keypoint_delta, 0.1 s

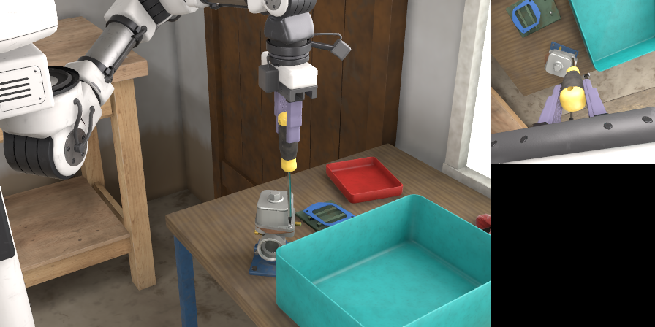R 56 469 1002, -1 100 0, 38 0 -93, 31. Base. Camera 758, -1 47 88, 100 3 0

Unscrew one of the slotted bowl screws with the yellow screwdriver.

R500477500512500471488500529 B500500500
